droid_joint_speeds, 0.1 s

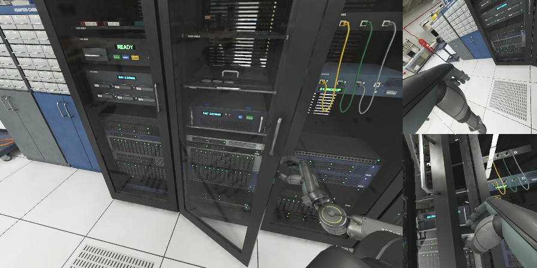R joints -38 63 122 -65 -47 165, 433 -618 825, 93 6 -37, 30 -71 64, 28, tips 18 33 148, 25 79 149, 5 78 149, -15 79 144, -33 82 130. L joints 22 136 124 119 -54 37, 443 405 1183, 0 0 -100, -100 0 0, 114, tips 18 13 147, 25 -124 148, 5 -124 149, -15 -125 145, -33 -123 122. Torso joints 580. Camera 127 -49 1331, 72 -45 -53, -53 -85 0

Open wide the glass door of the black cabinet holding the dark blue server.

[-0.12, 0.01, 0.28, 0.30, 0.29, -0.22, 0.75, 0.000, 0.000, 0.000, 0.000, 0.000, 0.000, 0.000, 0.000, 0.000, 0.000, 0.000, 0.000, 0.000, 0.000, 0.000, 0.00, -0.01, 0.00, 0.00, 0.00, 0.00, 0.00, 0.000, 0.000, 0.000, 0.000, 0.000, 0.000, 0.000, 0.000, 0.000, 0.000, 0.000, 0.000, 0.000, 0.000, 0.000, 0.000]
